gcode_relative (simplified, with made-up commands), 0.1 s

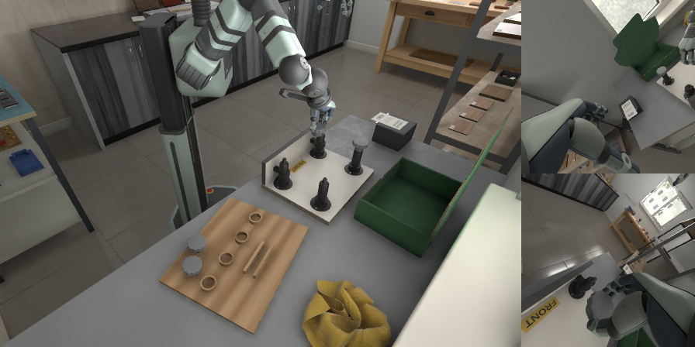R 455 -299 186, -1 0 -100, 51 86 0, 42, tips 13 12 104, 20 66 106, 5 67 105, -9 36 47. L 491 42 423, 0 1 -100, -91 41 1, 81, tips 13 10 103, 18 -89 104, 3 -89 105, -11 -90 102. Base. Camera 358 -1107 669, -7 76 -65, 100 9 0

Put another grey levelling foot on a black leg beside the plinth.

T1 G91 G1 X6.9 Y21.1 Z-2.7 A-0.1 B0.0 C4.4 S27.1
T1 M100 (thumb) -1.0 0.4 0.1
T2 G91 G1 X0.0 Y0.7 Z0.0
